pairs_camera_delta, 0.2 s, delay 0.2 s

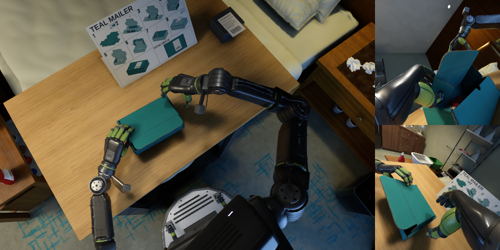R -44 -94 997, -21 36 91, -90 -44 -4, 75, tips 15 2 125, 21 92 126, 4 91 125, -12 92 122, -28 94 108. L -218 33 1057, 43 -61 66, -7 71 70, 19, tips 16 -34 122, 21 -68 124, 4 -68 124, -13 -70 122, -27 -72 109. Base. Camera 1125, 1 -30 -95

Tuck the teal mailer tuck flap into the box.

R: position x=-43 y=+29 z=-12 rotation rx=+1.6 ry=+7.4 rz=+14.8 grip=-1 thumb thumb_x=+0 thumb_y=+0 thumb_z=+0 index index_x=+0 index_y=+0 index_z=+0 middle middle_x=+0 middle_y=+0 middle_z=+0 ring ring_x=+0 ring_y=+1 ring_z=-1 little little_x=+0 little_y=+0 little_z=+0 | L: position x=+0 y=+0 z=+0 rotation rx=+0.0 ry=-0.1 rz=+0.0 grip=-15 thumb thumb_x=+1 thumb_y=-3 thumb_z=-1 index index_x=+0 index_y=+6 index_z=-2 middle middle_x=+0 middle_y=+0 middle_z=-1 ring ring_x=+0 ring_y=+0 ring_z=+0 little little_x=+0 little_y=+0 little_z=+0 | base forward=+0 left=+0 turn_left=+0.0
